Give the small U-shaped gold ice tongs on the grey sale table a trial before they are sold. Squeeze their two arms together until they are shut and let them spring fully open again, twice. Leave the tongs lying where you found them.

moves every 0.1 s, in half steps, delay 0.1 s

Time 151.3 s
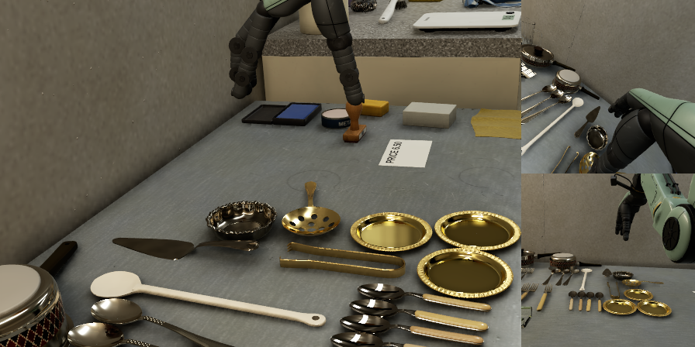C522 R504544432491599495405493529116t519487648i527625649m505626650r484626645e610535411

hold
Rm500498500
Ri497500500m500477498r500488501
Ri495500500m501448482r500451492
Ri493500499m502435455r502430465
Rm502453449r503440438
Rm502479464r504471444
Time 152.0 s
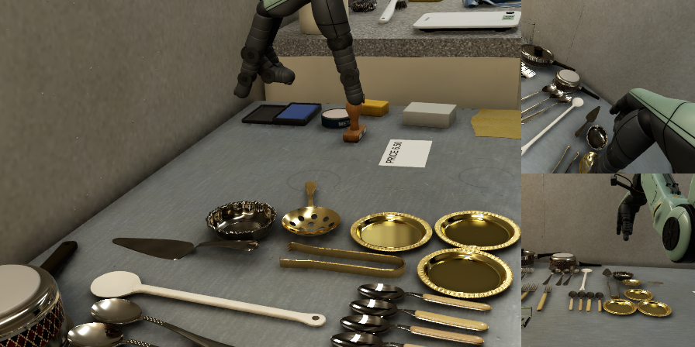C522 R504544432491599495405493529087t519487648i521622649m506563619r484563625e610535411

Rm501495486
Rm500498492r500500491
Ri500501500m500500494r500500498
R502504499501496502500t500503501i500497500
R504508495504488502500t500507501i500494500
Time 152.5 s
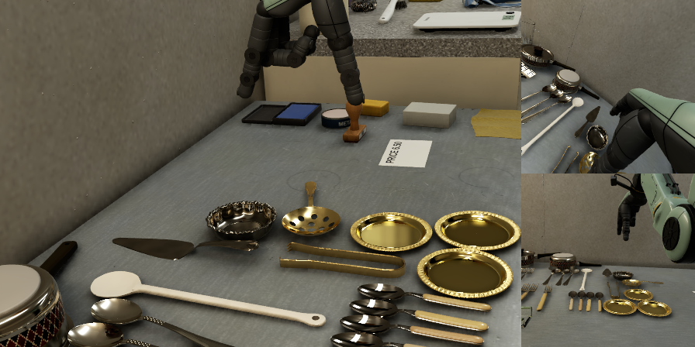C522 R504544432491599495404493529081t520487647i520621650m508552591r487548580e610535411

R504516492507480503500t500510501i500491500
R507522488511472505500t500511500i500490500
R508526487513468506500t500510500i500490500
R508526487514466507500t500510500i500489500
R508528487514466507500t500511500i500489500
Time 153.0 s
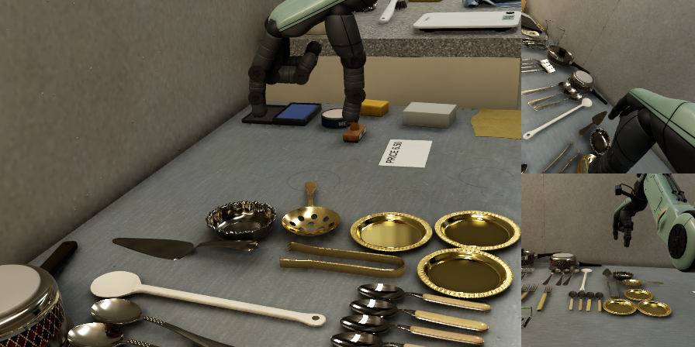C522 R506549429487599502401487504059t520502649i520606650m508553590r487548580e615538411

R511530488514466507500t500512500i500489500
R509528489514466507500t500511500i500489500
R509528489514468507500t500510500i500495500
R509528489514468510500t500510500i500495500
R509530489516468509500t500501500i500496500r500500499
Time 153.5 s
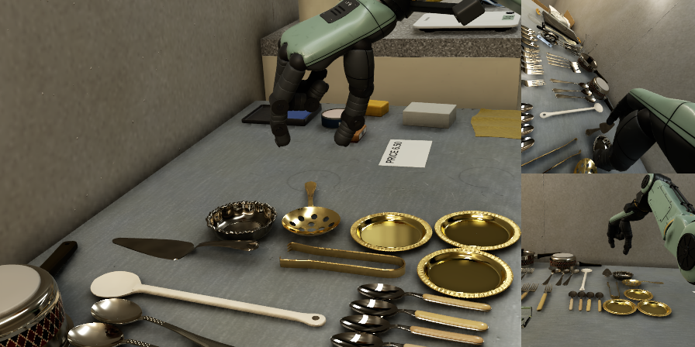C522 R508557427478597511406482471035t520518649i520592650m508553590r487548580e622541410

R508528490516468509500t500510499i501485498m500500497r500500497
R509530489516468509500t499500500i499498500m501500500r499500500
R509530489516470509500t499500500i499501500m500500501r500500501
R508530490517472510500t500499501i499506501
R509530492517472510500t500501500
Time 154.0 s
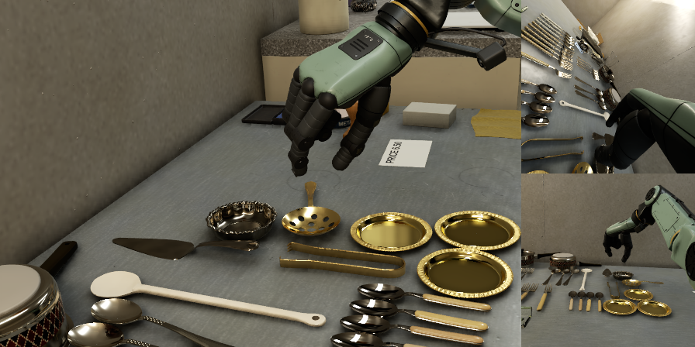C522 R510565424465592517421481442028t519523649i520586650m508552590r487548580e627543409

R509530492518472509500
R506530491518472509500
R506532491518472509500
R507532493519474511500
R507532493519474511500
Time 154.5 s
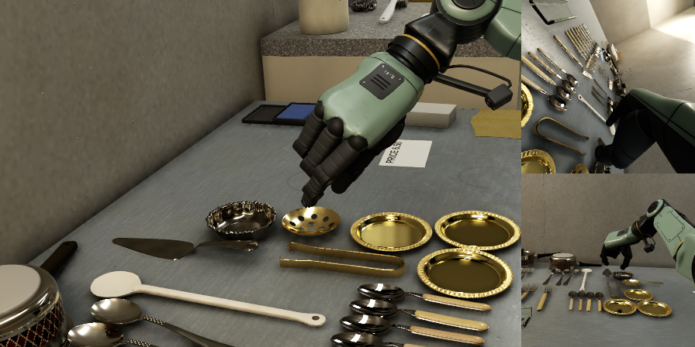C522 R511573422451585521441487420027t519524649i520588650m508552590r487548580e632545408

R506532494519476511500
R504532495519476511500
R501528497518480509500
R499522498514484507500
R499516498511488505500
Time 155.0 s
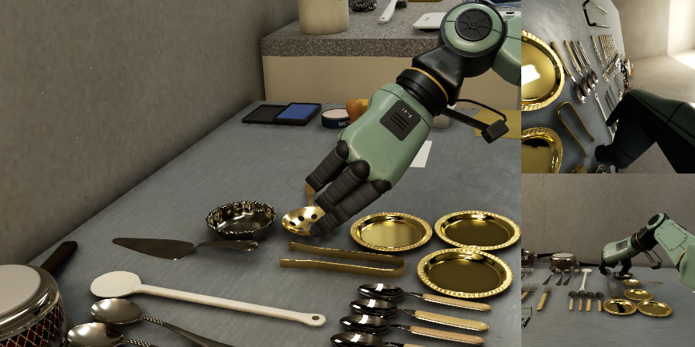C522 R512581421438575524461497408027t519524649i520588650m508552590r487548580e635546407

R500510500507494503500
hold
R500502500501498502500
R500500500
hold
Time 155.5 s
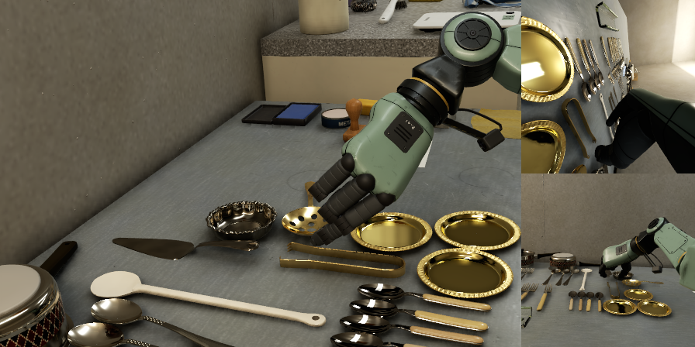C522 R511583420435572524466500406027t519524649i520588650m508552590r487548580e636546407

hold
R500502500
R498510504
R494518509500502500500
R492528513
R489536512
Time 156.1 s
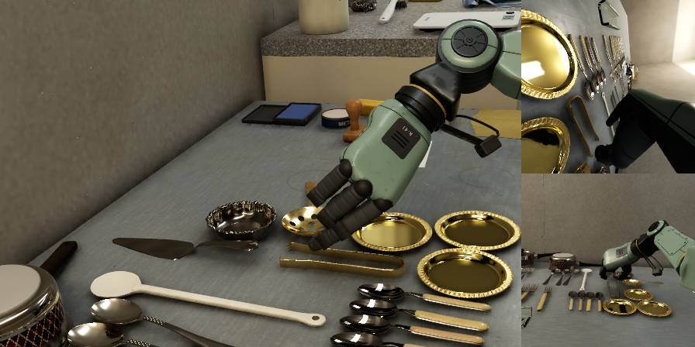C522 R511586422435572524465500406027t519524649i520588650m508552590r487548580e635546407

R490536507
R494530502500502500500
R498520501
R498510501
hold
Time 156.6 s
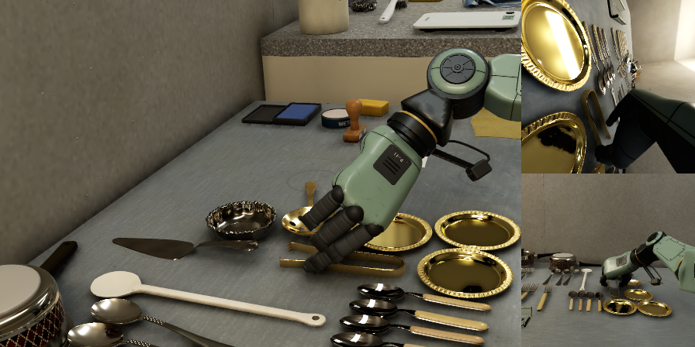C522 R509594423436572525464500407027t519524649i520588650m508552590r487548580e633545408

hold
hold
Rt500504500i500496500
Rt500505500i500494500
Rt500505500
Rt500504500i500494500
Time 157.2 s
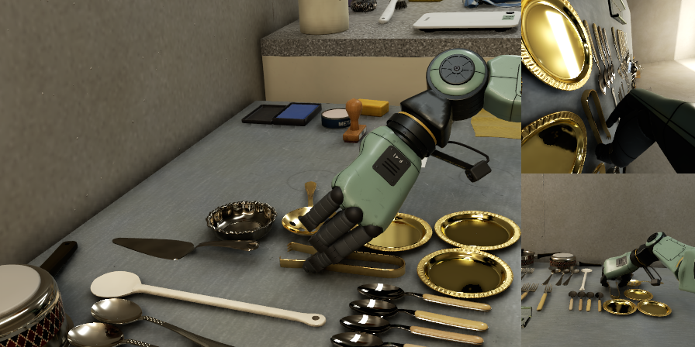C522 R509594423436572525464500407021t519528649i520584650m508552590r487548580e633545408

Rt500504500i501494500
Rt500504500i501494500
Rt500504500i501493500
Rt500503499i500495499m500500499
Rt501510497i501490496m500500497r500500497
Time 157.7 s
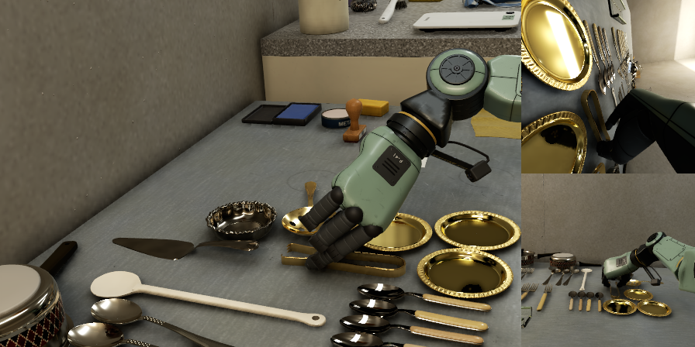C522 R509594423436572525464500407013t520533649i521576651m508552590r487548580e633545408

Rt501512497i502489496m500499496r500500496
Rt501508498i501494498m500500496
Rt500505499i500496500m500500496r500500496
Rt500505499i500496499m500500496
Ri501495499m500500496r500500497
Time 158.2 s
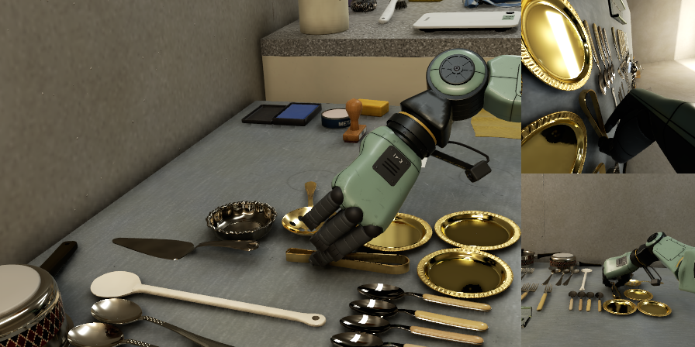C522 R509594423436572525464500407002t520540647i522569649m508553584r487548575e633545408

Rt500507498i501494498m500500496r500501497
Ri501493498m500500496r500501497
Rt501508498m500500496r500501497
Rm500500497r500501497
Ri501493498m500501497
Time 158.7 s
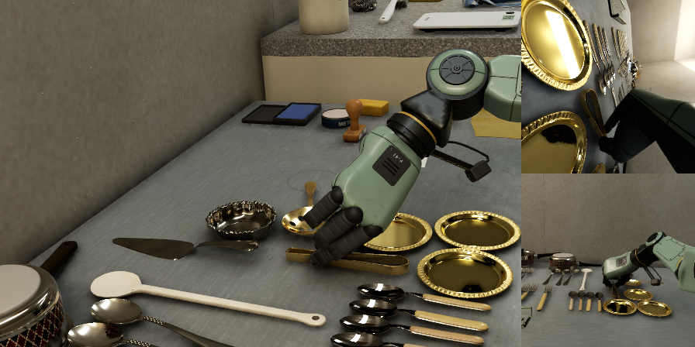C522 R509594423436572525464500407000t520541647i522568649m508553578r487549570e633545408

Rr499501498
Rt501503500i500496500r499502499
hold
Rt502505500i501495499r500501499
Rt502506499i501494498
Rt501503499i500497499
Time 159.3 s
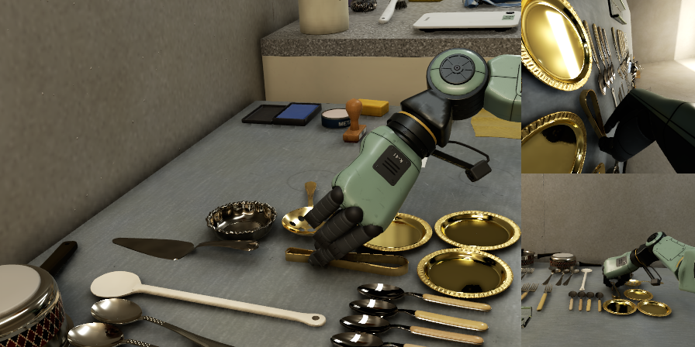C522 R509594423436572525464500407002t519540648i522569650m508554576r486552568e633545408

R500502500t500500499i500501500r500500501
Rt500499500r500500501
Rt500499500i500501500
Rt501499500
Rt501499500i500500499
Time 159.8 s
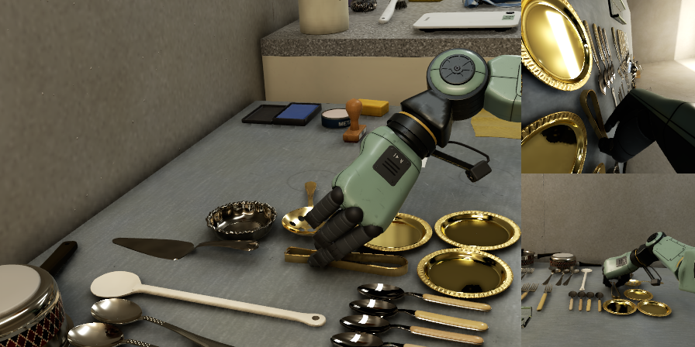C522 R509594423436572525464500407005t519539648i522571650m508554576r486552568e633545408

Rt501495500i499504500m500500501
Rt501490500i498511499m500500502r500498505
Rt501485500i497516499m500499509r500497508
Rt501485500i498517499m500499506r501497508
Rt501492500i499509500m500499508r500499506
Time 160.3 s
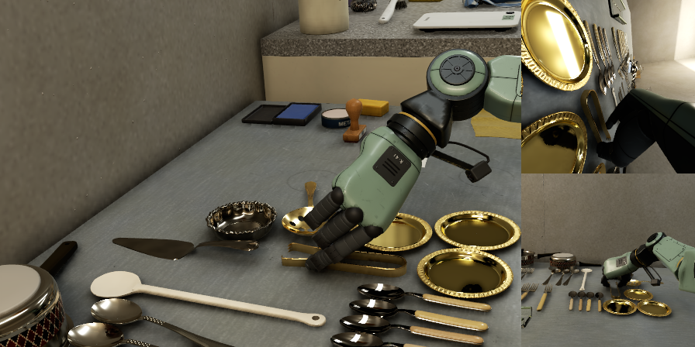C522 R509594423436572525464500407021t519528648i520582649m508553579r486550572e633545408

Rt500500501i500500501m500500506r500500504
Rt500508501m500500506r500500503
Ri501496500
Rt500506500i501495500
Rt499505500i500495500
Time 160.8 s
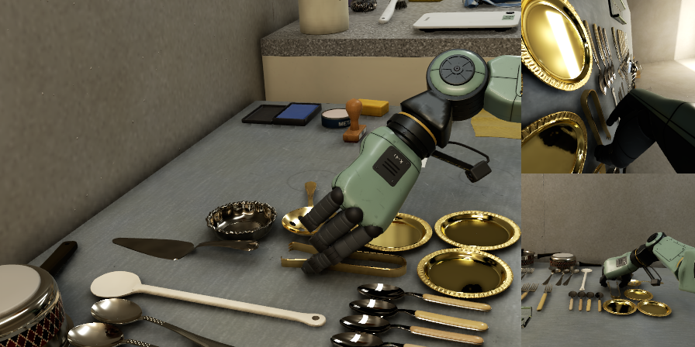C522 R509594423436572525464500407026t520526649i519588650m508552589r487548579e633545408

Rt500505499i500496500
Ri500495500
Rt500504500i500495500
hold
Rt500503500i501495500
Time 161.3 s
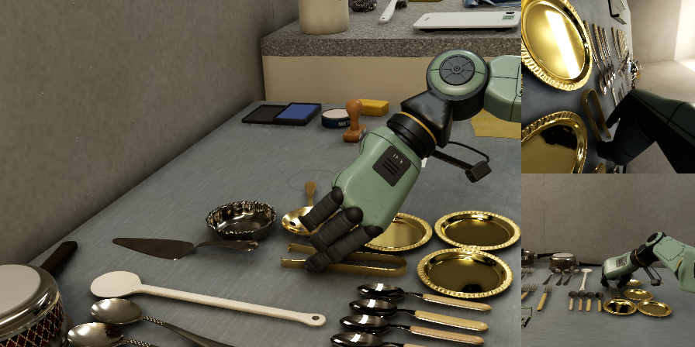C522 R509594423436572525464500407016t520532648i520582650m508552589r487548580e633545408

Ri500496499
Rt501509497i502489497m500500497r500500497
Rt501516495i502484495m500499496r500500496
Rt501516495
Rt501513497i502489497m500500496r500500497
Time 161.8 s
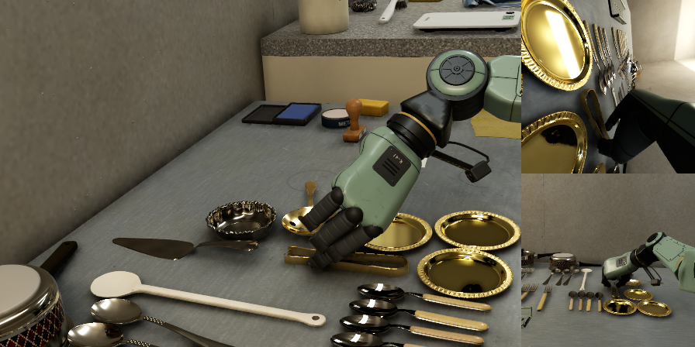C522 R509594423436572525464500407004t520540647i521572648m508552587r487548577e633545408

Rm500500496r500500497
Ri502490497m500500496r500500497
Rt501508498i501491498m500500496r500501497
Rt501503500i500496500m500500496r500501497
Rt501501500i499498500m500500496r500501497
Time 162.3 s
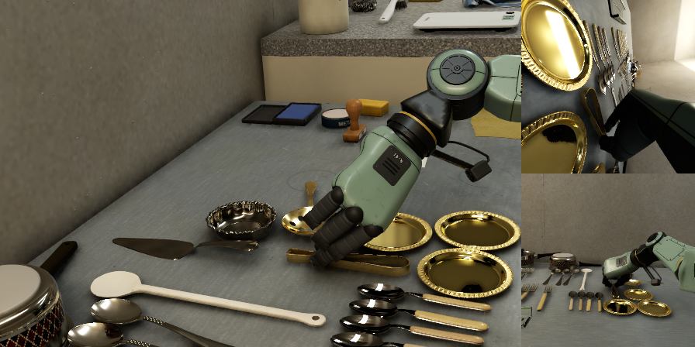C522 R509594423436572525464500407000t520543647i522570648m508552581r487549573e633545408

Rt501501500i500499500m500500499r500500499
Rt500501499i500500499m500500502r500499502
Rt500500499
Ri500500499m500500502
Rt501500500i501500500
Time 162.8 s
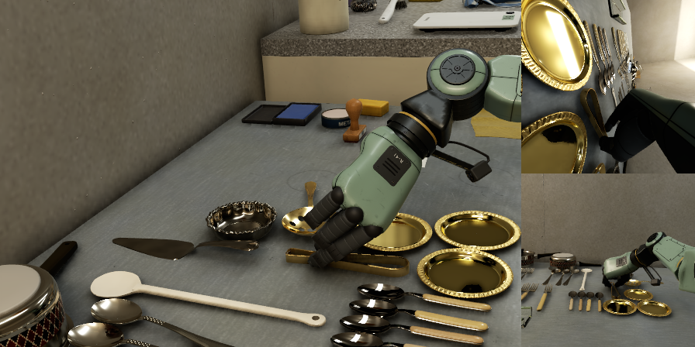C522 R509594423436572525464500407002t519542647i521572649m508552580r487549572e633545408

Rt501500500
Rt501495500i500504500m500500501
Rt501488501i498511500m500500503r500500504
Rt501482501i497516500m500500506r500500505
Rt501483501i497516500r500500505
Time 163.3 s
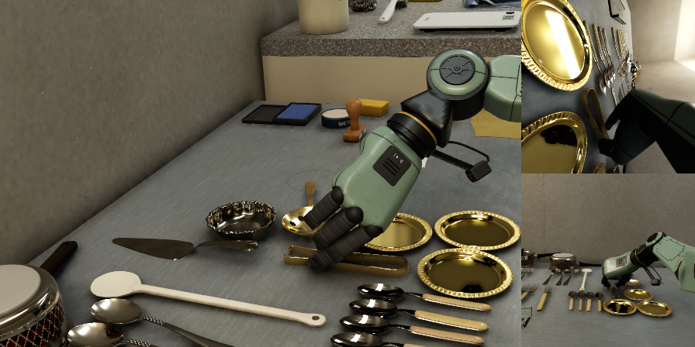C522 R509594423436572525464500407011t519535647i521578649m509552582r487548573e633545408

Rt500491501i499507501m499501505r500500504
Rt500500501i500499501m499501503
R500492500t500504500
R502480499m500500501
R508460497t499497500i500503500m500500501
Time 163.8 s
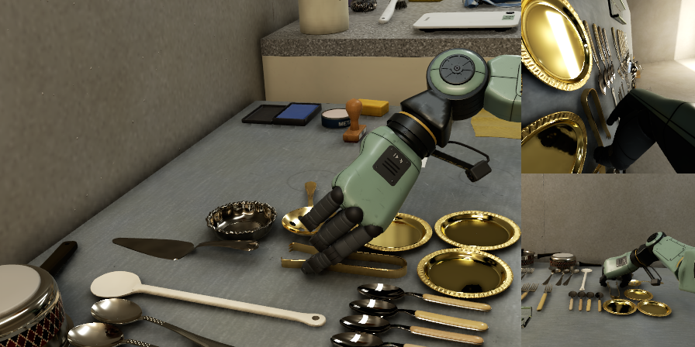C522 R509593423436572525464500407030t520522649i519590650m508552588r487548579e633545408

R516442494t499493500i500507499
R525430490t500493500
R534426487i500504500
R541430482
R544440483t500499500
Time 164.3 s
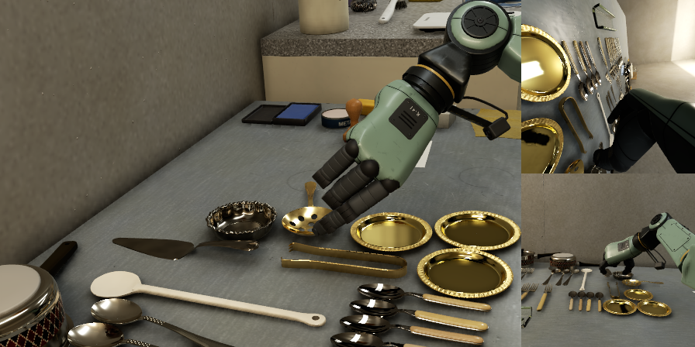C522 R514577421435572525464500407039t519517648i519596650m508552589r487548580e638546406

R538454484
R524470489
R513486494
hold
hold
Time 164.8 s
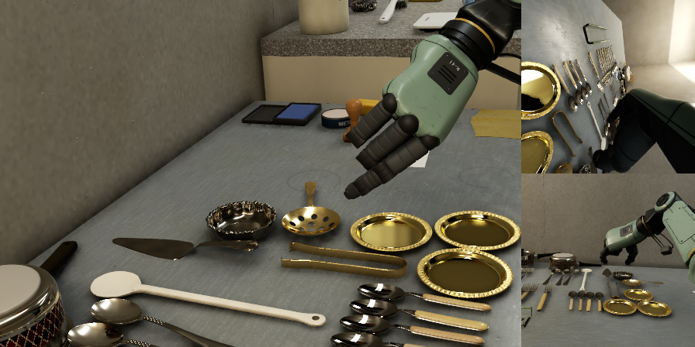C522 R523566418436572525464500407040t520516648i519596650m508552589r487548580e643548404

hold
hold
hold
hold
hold
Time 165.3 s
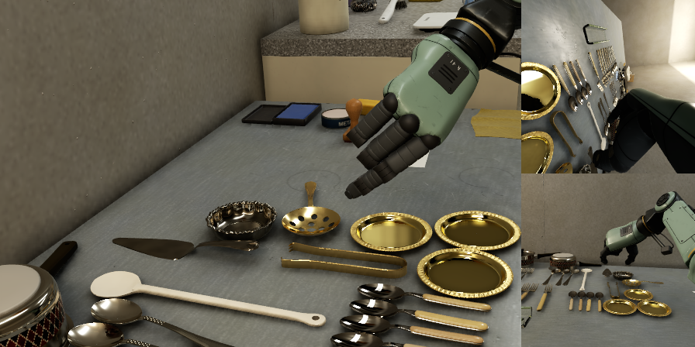C522 R523566418436572525464500407040t520516648i519596650m508552589r487548580e643548404

hold
hold
hold
hold
hold
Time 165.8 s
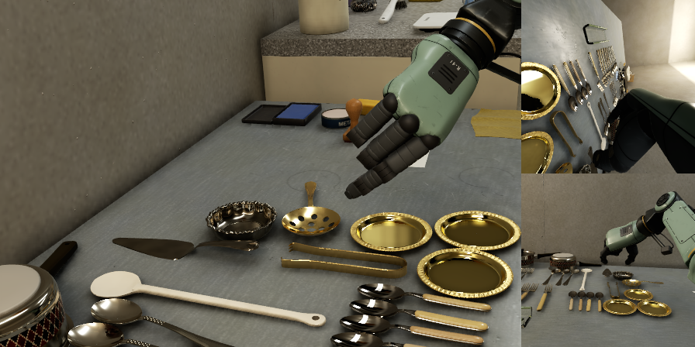C522 R523566418436572525464500407040t520516648i519596650m508552589r487548580e643548404

done
